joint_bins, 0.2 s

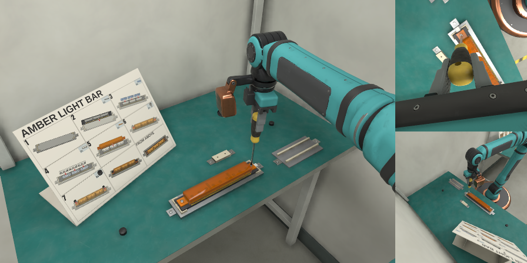R joints 21 -14 110 0 85 -85, 479 -162 196, 0 0 -100, -90 44 0, 31. Camera 26 399 732, 62 -47 -63, -61 -79 -1

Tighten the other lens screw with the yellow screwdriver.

128 128 128 129 129 210 50
